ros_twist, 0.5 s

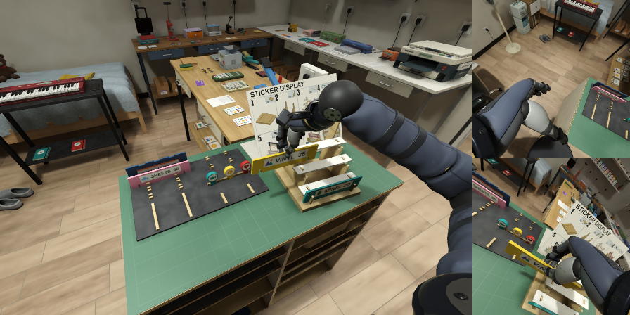R 505 -311 203, 0 0 -100, 100 1 0, 1, tips 15 37 124, 24 54 125, 6 54 125, -10 42 56, -22 42 51. L 376 333 361, 24 -58 -77, -59 -72 36, 96, tips 15 12 123, 21 -106 124, 4 -106 125, -13 -107 122, -28 -104 102. Base. Head -20 41. Camera 130 -29 572, 71 -25 -66, -34 -94 0

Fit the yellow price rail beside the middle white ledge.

right_twist: {linear: {x: -0.033, y: -0.222, z: -0.007}, angular: {x: 0.00, y: 0.00, z: -0.06}}
right_gripper: {position: 0.000}
right_thumb: {thumb_x: 0.000, thumb_y: 0.000, thumb_z: 0.000}
right_index: {index_x: 0.000, index_y: 0.000, index_z: 0.000}
right_middle: {middle_x: 0.000, middle_y: 0.000, middle_z: 0.000}
right_ring: {ring_x: 0.000, ring_y: 0.000, ring_z: 0.000}
right_little: {little_x: 0.000, little_y: 0.000, little_z: 0.000}
left_twist: {linear: {x: 0.000, y: 0.000, z: 0.000}, angular: {x: 0.00, y: 0.00, z: 0.00}}
left_gripper: {position: 0.096}
left_thumb: {thumb_x: 0.000, thumb_y: 0.000, thumb_z: 0.000}
left_index: {index_x: 0.000, index_y: 0.000, index_z: 0.000}
left_middle: {middle_x: 0.000, middle_y: 0.000, middle_z: 0.000}
left_ring: {ring_x: 0.000, ring_y: 0.000, ring_z: 0.000}
left_little: {little_x: 0.000, little_y: 0.000, little_z: 0.000}
cmd_vel: {linear: {x: 0.000, y: 0.000}, angular: {z: 0.000}}
head: {pan: 0.00, tilt: 0.00}
